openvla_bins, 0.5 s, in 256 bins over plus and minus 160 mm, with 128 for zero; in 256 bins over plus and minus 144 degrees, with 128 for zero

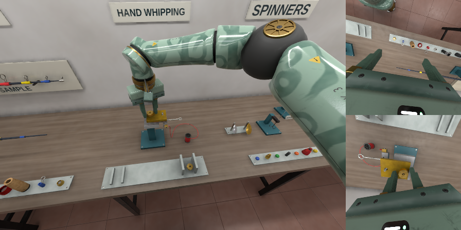R -88 -10 498, 0 71 71, -88 34 -34, 34. L -465 76 265, 0 71 71, -99 10 -10, 110. Base. Head -8 45. Camera 524, 0 -71 -71

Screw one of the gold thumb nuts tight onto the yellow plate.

128 128 128 128 128 128 0 128 128 128 128 128 128 255 128 128 128 128 128
